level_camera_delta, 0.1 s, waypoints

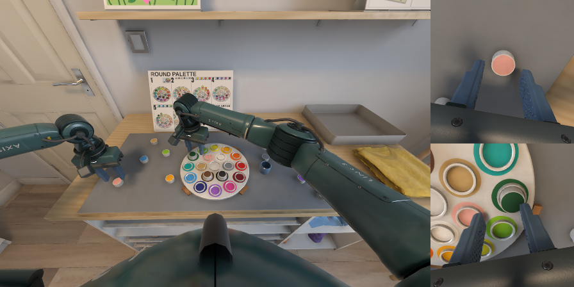R -80 422 411, 3 100 9, -94 0 33, 42. L -355 429 288, 0 100 -1, -98 -1 -18, 42. Base. Head 0 43. Camera 1307, 0 68 73, 100 0 0

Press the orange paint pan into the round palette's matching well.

R590500520501502500500 L501499500500501500501 B500500500 E499500
